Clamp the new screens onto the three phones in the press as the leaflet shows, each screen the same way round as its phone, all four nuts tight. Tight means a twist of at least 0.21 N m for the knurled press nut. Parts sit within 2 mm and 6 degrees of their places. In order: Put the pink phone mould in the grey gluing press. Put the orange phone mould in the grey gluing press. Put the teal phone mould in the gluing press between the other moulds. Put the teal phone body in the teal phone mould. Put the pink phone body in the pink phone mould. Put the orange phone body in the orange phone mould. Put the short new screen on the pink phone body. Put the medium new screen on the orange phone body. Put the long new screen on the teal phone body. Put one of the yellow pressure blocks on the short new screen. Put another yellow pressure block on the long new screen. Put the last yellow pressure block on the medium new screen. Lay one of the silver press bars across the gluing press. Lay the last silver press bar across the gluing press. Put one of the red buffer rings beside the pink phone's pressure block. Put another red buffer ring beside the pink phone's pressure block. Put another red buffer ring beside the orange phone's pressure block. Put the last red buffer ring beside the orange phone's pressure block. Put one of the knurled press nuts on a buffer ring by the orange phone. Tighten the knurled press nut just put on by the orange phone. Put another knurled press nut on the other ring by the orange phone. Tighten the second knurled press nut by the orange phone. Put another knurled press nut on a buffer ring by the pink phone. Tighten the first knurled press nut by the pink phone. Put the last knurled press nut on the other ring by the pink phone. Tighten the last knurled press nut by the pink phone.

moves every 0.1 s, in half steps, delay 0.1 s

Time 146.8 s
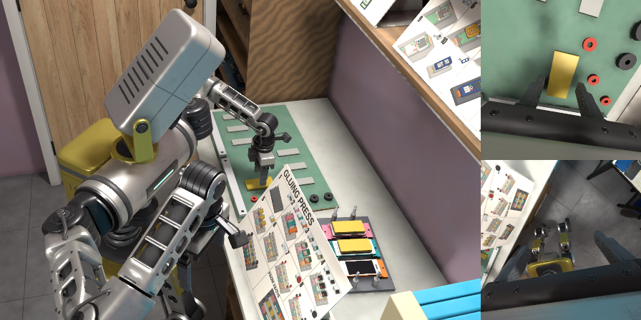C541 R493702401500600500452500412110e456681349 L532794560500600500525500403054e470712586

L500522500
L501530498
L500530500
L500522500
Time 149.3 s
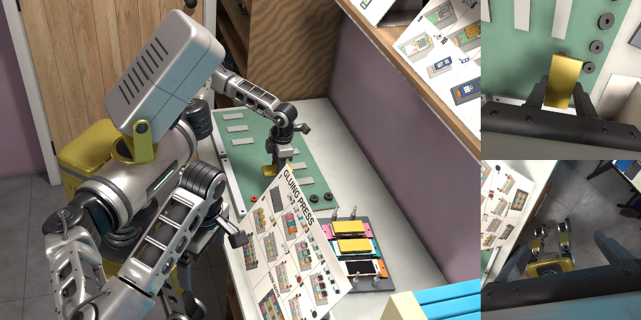C541 R493702401500600500452500412110e456681349 L548779552500600500522500402043e486711587

L611496435500504500500e635470462
L607498428501504498500
L600500420501504498500
L588500408499504497500
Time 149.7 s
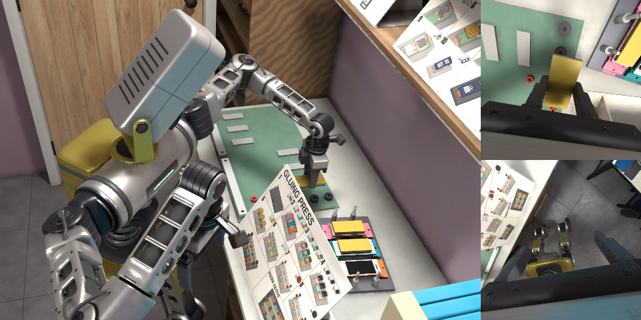C541 R493702401500600500452500412110e456681349 L572777538499600500519500402043e515704579

L578500398499504497500
L568500391498506499500
L558500384e580484402
L545500379501504498500e569486398
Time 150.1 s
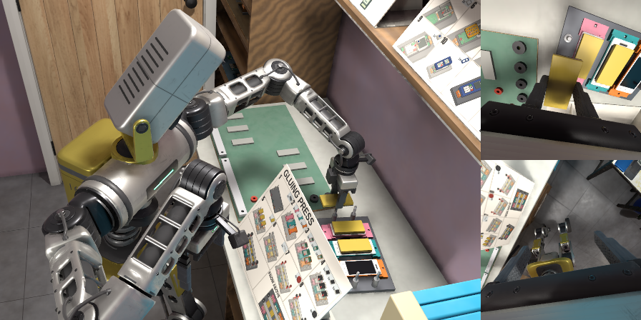C541 R493702401500600500452500412110e456681349 L589777517500600500516500401043e538698561

L537500377501504498500
L532504377498504499500
L530510381498504499500
L525528401500504500500
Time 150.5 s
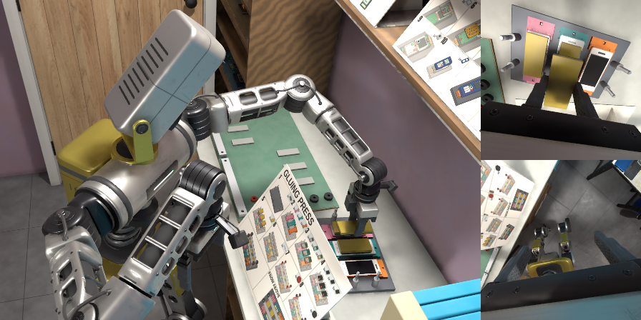C541 R493702401500600500452500412110e456681349 L598777490500600500513500401043e551697538

L519544427500504500500
L512558462
L505562489
L501552503
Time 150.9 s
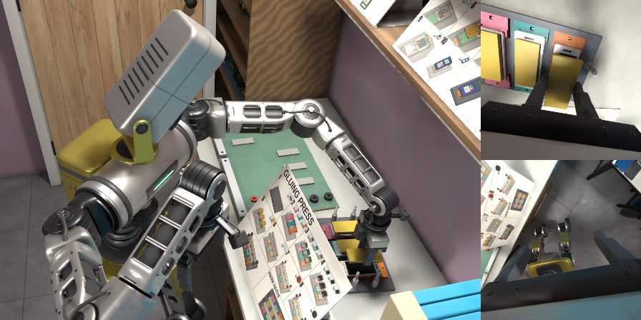C541 R493702400500600500452500412110e456681349 L602786474499600500511500401043e555704521

L501538503
L500520500
hold
hold
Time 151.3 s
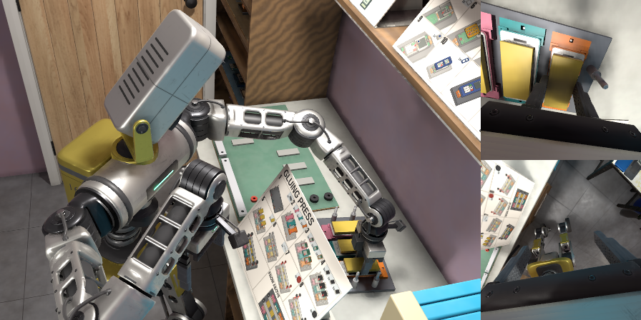C541 R493702401500600500452500412110e456681349 L602795474500600500511500401043e555709518

hold
L501502503
hold
L500504500
L500506500501500498510
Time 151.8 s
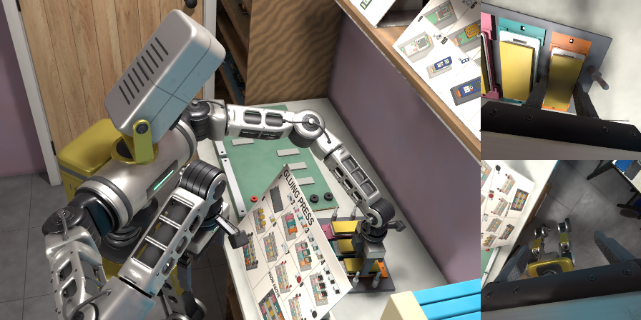C541 R493702401500600500452501412110e456681349 L602795474500600500511500401043e555709518

L500504500501500498507
L500502500500500500500
L500500500
hold
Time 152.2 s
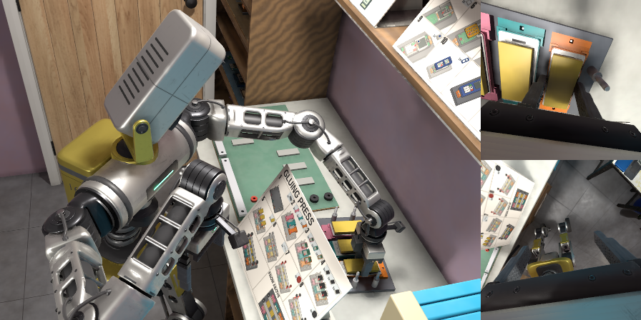C541 R493702401500600500452501412110e456681349 L602796474500600500511500401050e555709518

hold
hold
L500478500
L500452500500500500488
L500426500500506500500
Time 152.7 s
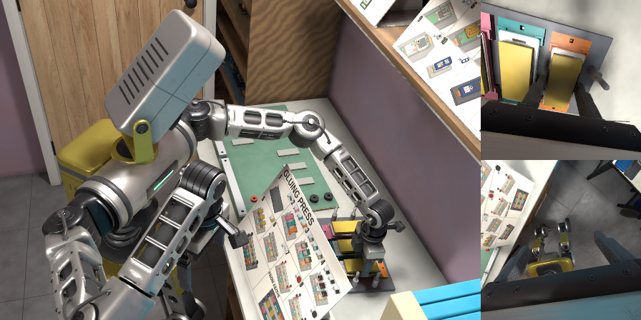C541 R493702401500600500452500412110e456681349 L602794474500600500511500401050e555708519

L495408502500516500500
L481392506500530500500e494436539
L464388513500542500500
L445412522500548500500
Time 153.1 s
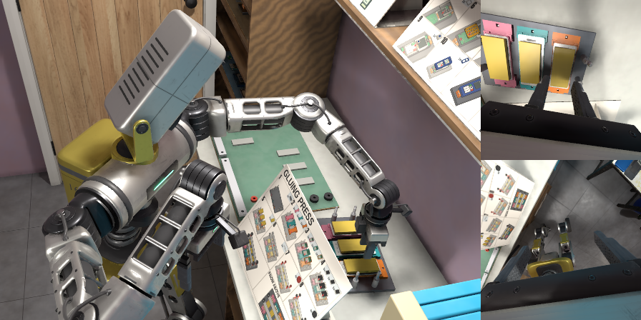C541 R493702401500600500452500412110e456681349 L601775474501600500499500400038e554697525

L433442527501550503500
L435470528501550503500
L445488522502546501500
L465498512502528501500
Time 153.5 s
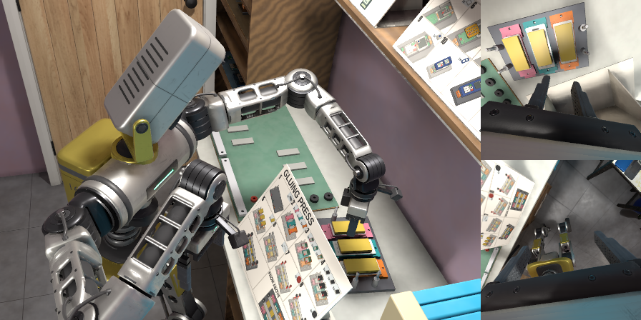C541 R493702401500600500452501412110e456681349 L588761479501600499463500407038e550690539

L487500503499510502500
L500500500499502502500
hold
hold
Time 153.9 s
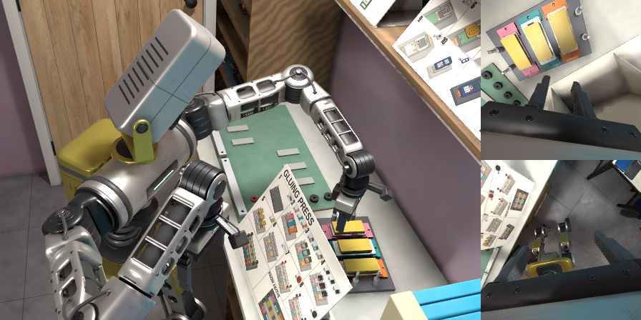C541 R493702401500600500452501412110e456681349 L584760481500600500451500413038e548690542

B500500508
B500500521
L499502502 B500500537
R501500503 L500502504 B500500550
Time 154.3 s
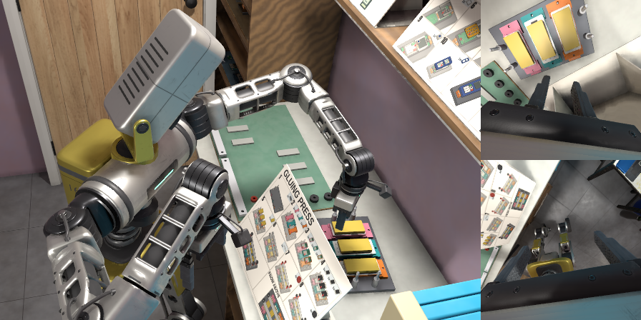C541 R495702402500600501455501411110e459681349 L583760485500600500454500411038e546690545

B500500561
R502500501 B500500568
B500500571
B500500571
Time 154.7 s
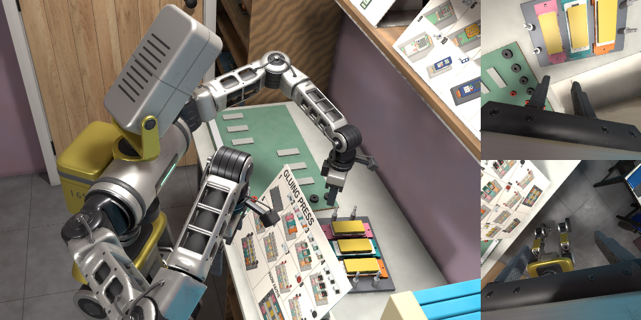C541 R506702412500600501471501404110e480681354 L578761509500600500470500405038e532690562

B500500568
B500500562
B500500552
B500500539
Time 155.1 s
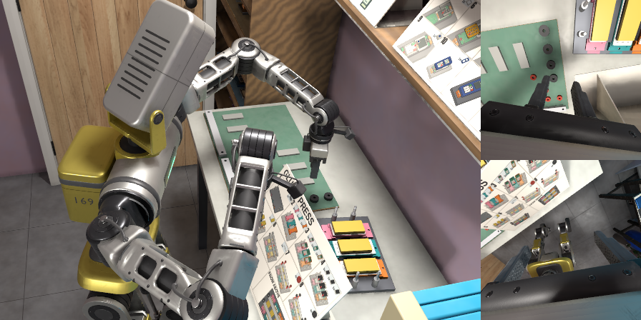C541 R517702426500600500491500400110e503681364 L568761536500600500490500400038e511690578

R499500498 B500500524
L500498497
L502498496
hold
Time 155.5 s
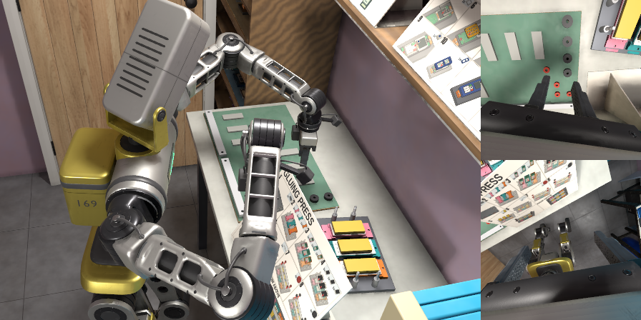C541 R520702432500600500499500400110e511681369 L562761546500600500498500400038e502690583

hold
R500500500
hold
hold
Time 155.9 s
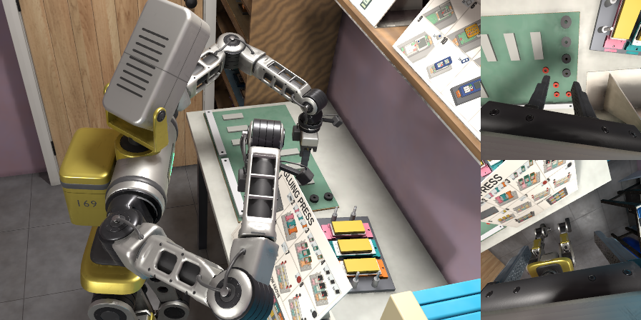C541 R520702432500600501499501400110e511681368 L562760545500600500498500400038e503690583

hold
L474500504500522500500
L443500509500544500500
L413500513500554500500
L393500508500554500500
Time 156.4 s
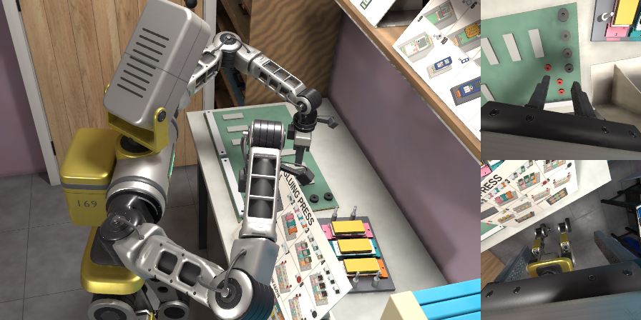C541 R520703432500600501499501400110e511681368 L557760546500600500482500402038e498690586

L378500494500554500500
L374504479498554501500
L383522461498554501500
L402548450501554502500e485512506
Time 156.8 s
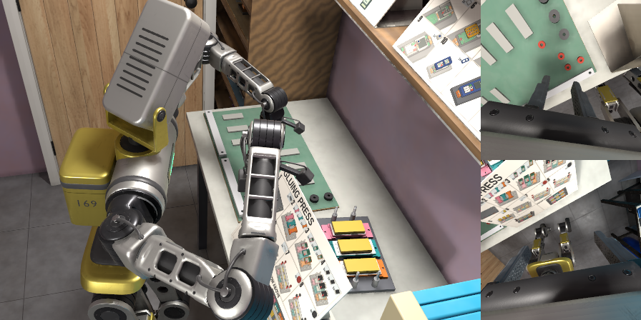C541 R520702432500600501499501400110e511681368 L532761545501600499445500417038e481695596

L432576457501554502500e512508499
L463592475500554503500e524520495
L482590488498554501500e525530494
L492576496500550500500
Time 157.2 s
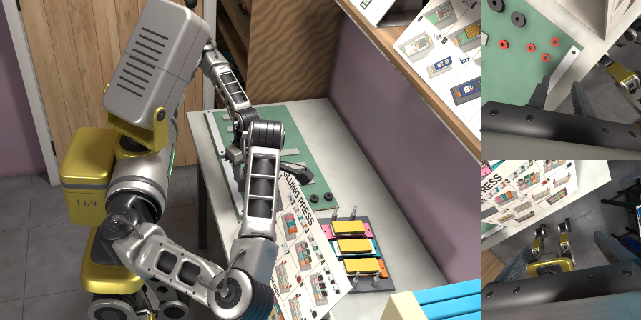C541 R520703432500600501499501400110e511681368 L516775536500600500416500446038e481698596

L496556498500540500500
L500540500500528500500e509518496
L500520500e498516501
L500506500e498506501
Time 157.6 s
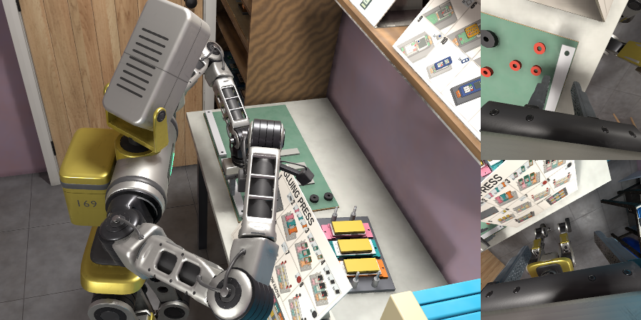C541 R520702432500600501499501400110e511681368 L515789536500600500404500474038e485703594

L500500500500500500500
hold
hold
L496502515
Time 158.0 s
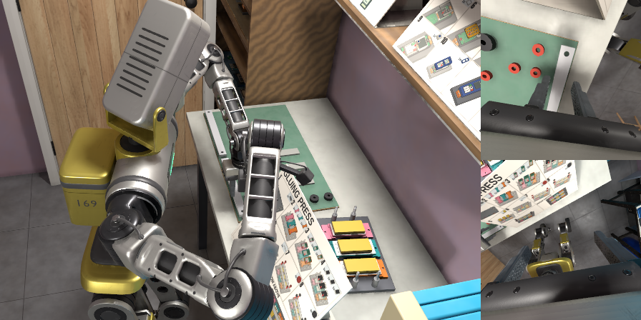C541 R520702432500600501499501400110e511681368 L515789536500600500403500475038e485704594

L492506530
L488512545
L487516554
L485518558
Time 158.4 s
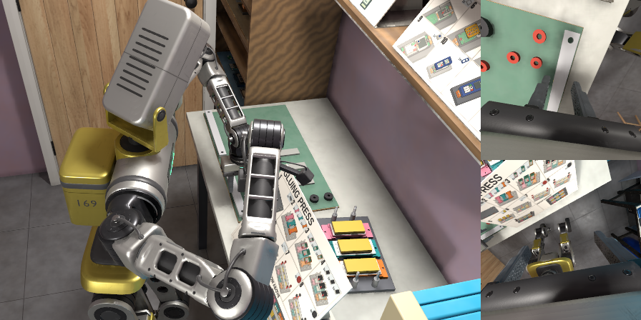C541 R520702432500600501499501400110e511681368 L513791543500600500403500475038e479704596

L485520555
L489526543
L492528530
L496526515
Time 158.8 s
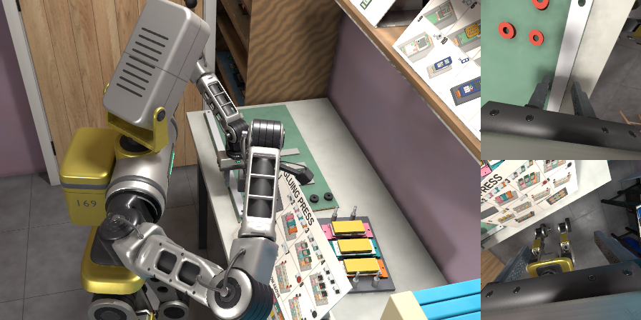C541 R520702432500600501499501400110e511681368 L511796553500600500403500475038e469704599

L499520506
L500510500
hold
hold
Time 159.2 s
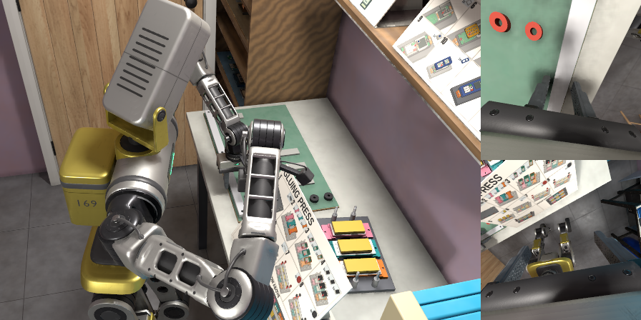C541 R520702432500600501499501400110e511681368 L510800555500600500403500475038e469705599

L500500500500500500479
hold
hold
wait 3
L500478500
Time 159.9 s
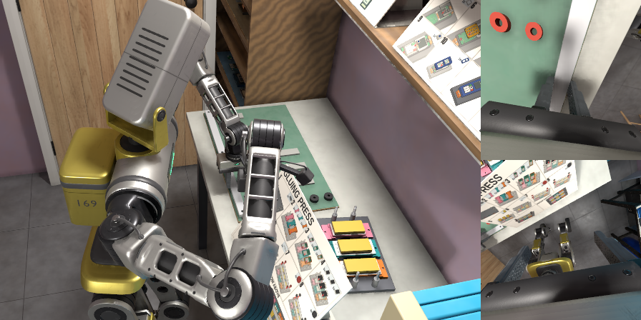C541 R520702432500600500499500400110e511681368 L510800555500600500403500475025e469705599

L502452499
L507426503
L519412509500498500500
L544420520500496500500
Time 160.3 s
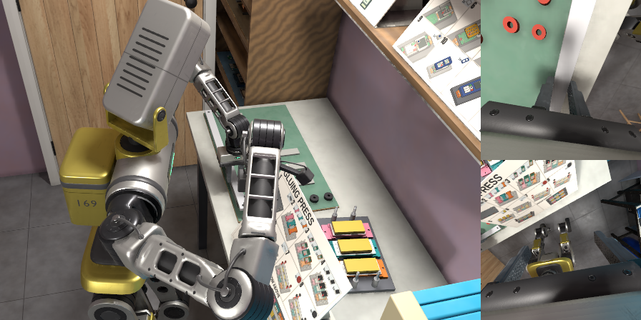C541 R520702432500600500499500400110e511681368 L511790555500600500403500475025e464704599

L569438531500494500500
L592466532
L605488523500496500500
L609498501500496500500
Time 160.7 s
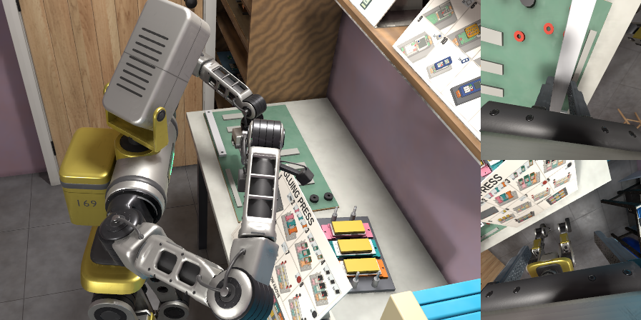C541 R520702432500600500499500400110e511681368 L524777561500600499404500472025e467702599

L607498477502494499500
L598498462
L586500455500496497500e587494460
L567500457499496498500e572496463
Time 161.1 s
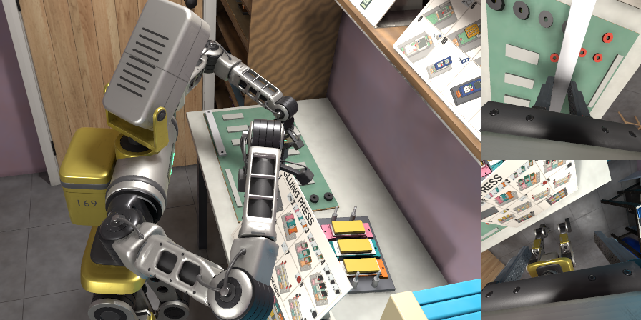C541 R520702432500600500499500400110e511681368 L547777557499600500405499468025e488701593

L552498463499496498500e551498468
L529498479e529500482
L510498493502498499500
hold
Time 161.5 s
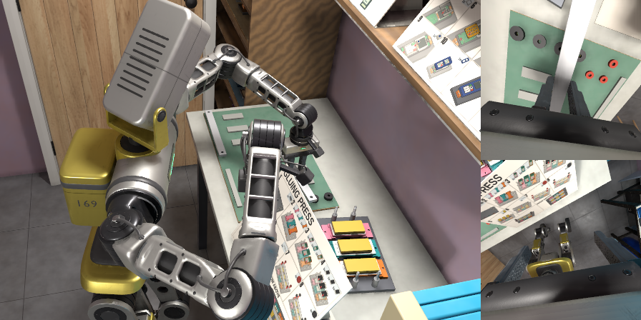C541 R520702432500600500499500400110e511681368 L559777550500600499406500466025e500701586

L497500500500500500500
B500500499
B500500490
L500498500 B500500474
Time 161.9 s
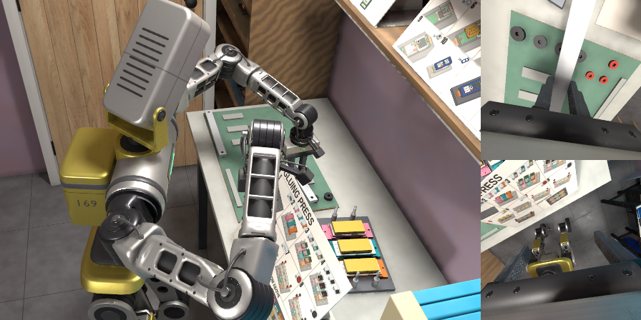C541 R520702432500600500499500400110e511681368 L559777550500600500406500466025e500701586

B500500456
R499500496 L502498496 B500500444
B500500437
B500500437
